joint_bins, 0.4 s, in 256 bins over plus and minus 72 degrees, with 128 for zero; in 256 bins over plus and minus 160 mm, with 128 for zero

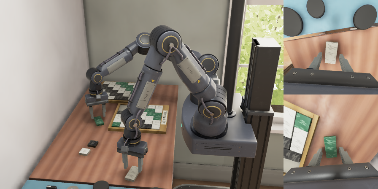R joints -1 73 30 57 -53 69 -78, 612 -42 41, 0 0 -100, 88 47 0, 52. L joints -4 34 -35 118 1 25 49, 368 348 41, 0 0 -100, 97 -24 0, 52. Torso joints 528. Base. Camera 189 1340 864, 12 -89 -44, -99 -13 -2

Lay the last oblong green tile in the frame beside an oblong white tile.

128 130 127 127 128 127 128 120 128 128 128 128 128 128 128 120 128 128 128 128
